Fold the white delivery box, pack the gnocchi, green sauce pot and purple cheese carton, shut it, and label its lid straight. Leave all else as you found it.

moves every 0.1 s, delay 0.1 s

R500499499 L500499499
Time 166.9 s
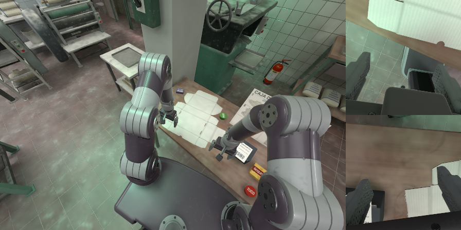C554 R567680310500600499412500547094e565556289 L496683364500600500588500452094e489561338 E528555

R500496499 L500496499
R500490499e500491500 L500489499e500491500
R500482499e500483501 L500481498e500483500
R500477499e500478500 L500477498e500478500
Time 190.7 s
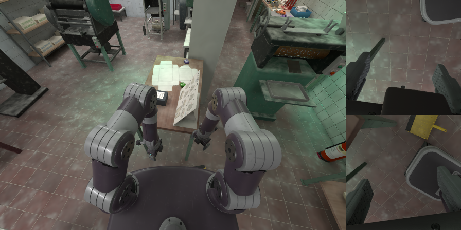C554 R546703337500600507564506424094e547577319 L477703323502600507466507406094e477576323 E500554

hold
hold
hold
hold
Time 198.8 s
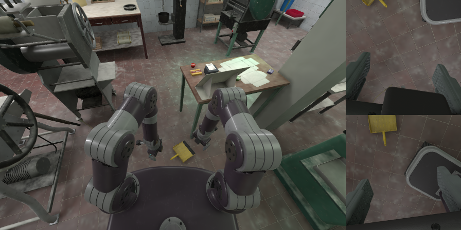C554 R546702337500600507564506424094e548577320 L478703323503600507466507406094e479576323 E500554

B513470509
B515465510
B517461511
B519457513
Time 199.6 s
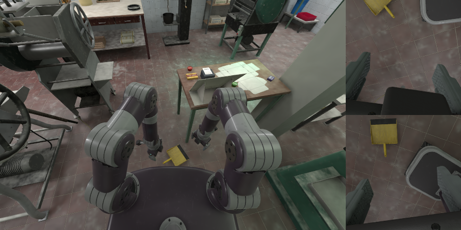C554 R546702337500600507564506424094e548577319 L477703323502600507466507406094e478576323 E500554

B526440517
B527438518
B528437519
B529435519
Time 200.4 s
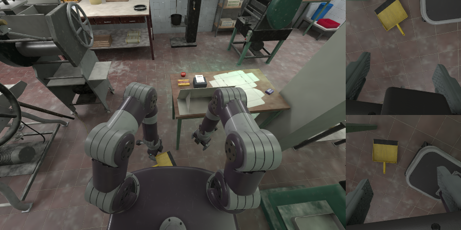C554 R546703337500600507564506424094e547577319 L477703323502600507466507406094e477576323 E500554

B529433519
B529434519
B528435519
B528437519
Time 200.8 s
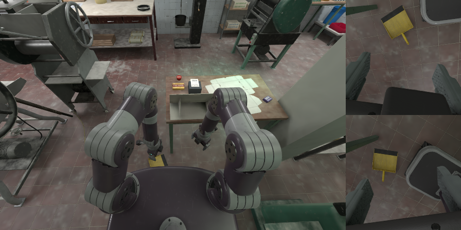C554 R546703337500600507564506424094e550577321 L477703323502600507466507406094e480576324 E500554

B527439518
B526442517
B524444516
B523447515
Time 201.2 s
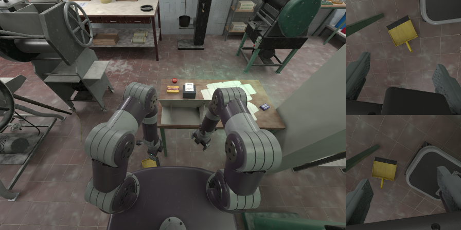C554 R546703337499600507564506424094e547577319 L477703323502600506466507406094e477576323 E500554

B522451514
B520455513
B518458512
B516462511
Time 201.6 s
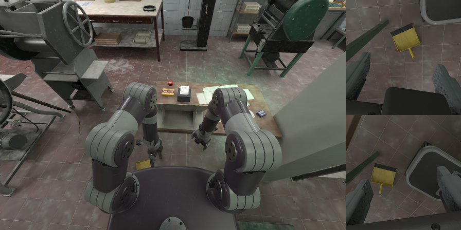C554 R545703337499600507564506424094e546577319 L477703323502600506466507406094e477576323 E500554

B514467510
B512472508
B510476507
B508481505
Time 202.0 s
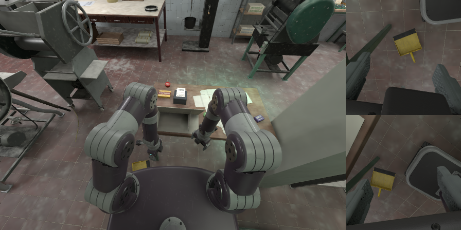C554 R545703337499600507564506424094e547577319 L477703323502600506466507406094e477576323 E500554

B506487504
B504492503
B502496501
B502493499
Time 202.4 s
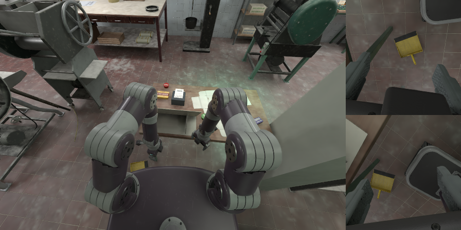C554 R545703337499600507564506424094e546577319 L477703323502600506466507406094e476576322 E500554

B504483497
B507470495
B509458492
B512449491
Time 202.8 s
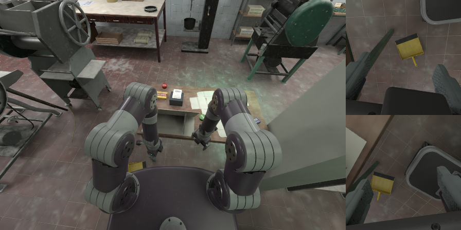C553 R548702338500600507564505424094e551577320 L479703324503600507467507406094e481576324 E500554

B513443490
B514440489
B514439489
B514442490
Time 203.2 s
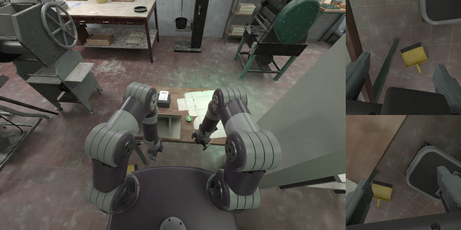C554 R546703337499600507564506424094e550577320 L477703323502600506466507406094e480576323 E500554

B512447491
B511454492
B509464493
B506475495
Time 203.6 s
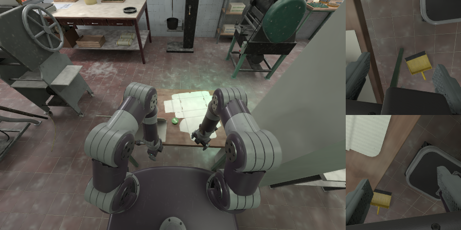C554 R545703337499600507564506424094e546577319 L477703323502600506466507406094e476576322 E500554

B502488498
hold
B500500500
B501499500
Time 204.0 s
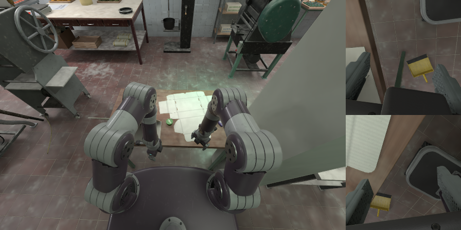C554 R545702337500600507564506424094e546577319 L476703323502600506466507406094e476576323 E500554

B501497500
B501496499
B501495499
B501494499
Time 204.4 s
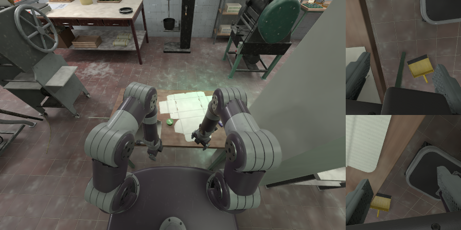C554 R546703337500600507564506424094e547577319 L477703323502600506466507406094e478576323 E500554

B501494499
B502494499
B502493499
B502492498
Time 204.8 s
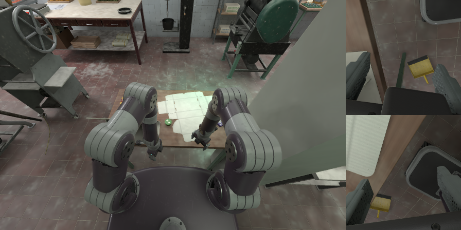C554 R546702337500600507564506424094e548577320 L477703323502600507466507406094e478576323 E500554

B502491498
B502490498
B502490499
B503490499
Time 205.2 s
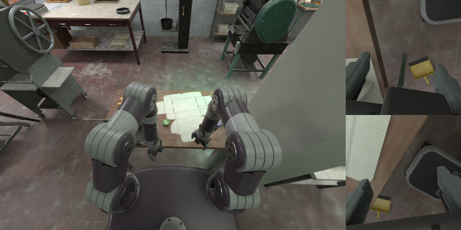C554 R546703337500600507564506424094e547577319 L477703323502600506466507406094e477576323 E500554

B503490498
B502490498
B502490498
B503490498
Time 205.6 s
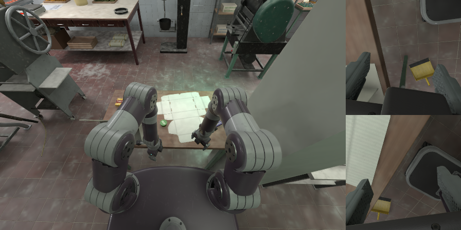C554 R546703337500600507564506424094e547577319 L477703323502600506466507406094e477576323 E500554

B503490498
B502489498
B502490498
B502490499
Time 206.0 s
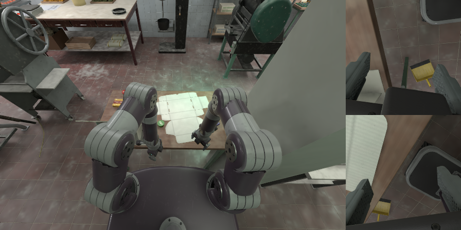C554 R546703337500600507564506424094e547577319 L477703323502600506466507406094e477576323 E500554

B502491499
B502491498
B502492498
B502492499
